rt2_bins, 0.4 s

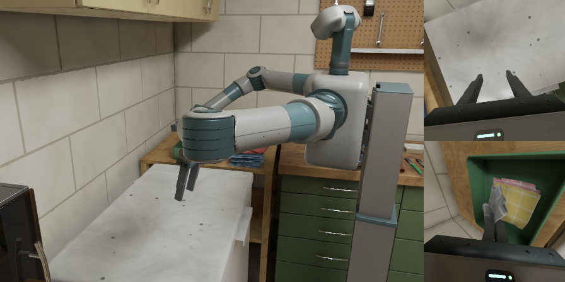R 785 -397 77, 40 -56 -73, -5 78 -62, 3. L 457 339 166, 24 1 -97, 0 -100 -1, 68. Base. Camera -35 1243 665, 38 -87 -30, -91 -40 1

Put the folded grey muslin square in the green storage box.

0 124 142 118 124 130 131 245 128 128 128 128 128 128 119 128 128 128
